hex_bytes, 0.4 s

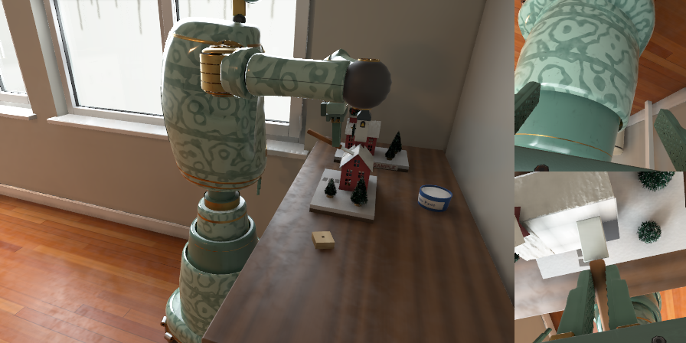R 236 317 915, 8 100 -3, -34 0 -94, 13. L -46 696 1309, -6 82 -57, 100 1 -9, 110. Base. Camera 1323, 1 41 91, 100 -1 0

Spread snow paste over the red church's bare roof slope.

7F98A680A800800800FF5800800800800800800000800800800
